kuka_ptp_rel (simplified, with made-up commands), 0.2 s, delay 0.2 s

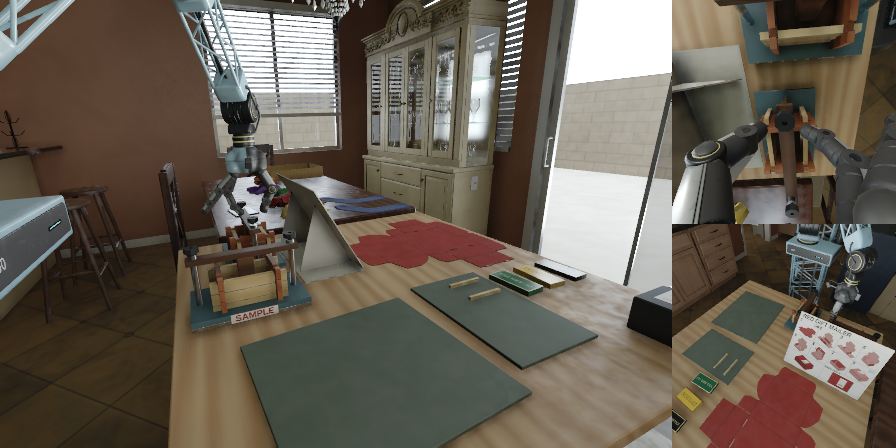R joints -16 39 31 106 -29 43 -109, 557 416 210, 1 0 -100, -99 13 -1, 44, tips 0 -35 176, 30 125 156, 0 32 178, -30 125 157. Torso joints 529. Base. Camera 411 -574 439, 37 88 -29, 92 -40 -4

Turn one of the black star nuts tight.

PTP_REL {A1 -0.41, A2 0.86, A3 -0.65, A4 0.43, A5 -0.77, A6 -1.27, A7 0.63}
GRIP(37.0)
SET_thumb({thumb_x 0.0, thumb_y 3.2, thumb_z -0.7})
SET_index({index_x 0.0, index_y -3.3, index_z 2.6})
SET_middle({middle_x 0.0, middle_y -5.8, middle_z -1.0})
SET_ring({ring_x 0.0, ring_y -3.8, ring_z 2.7})
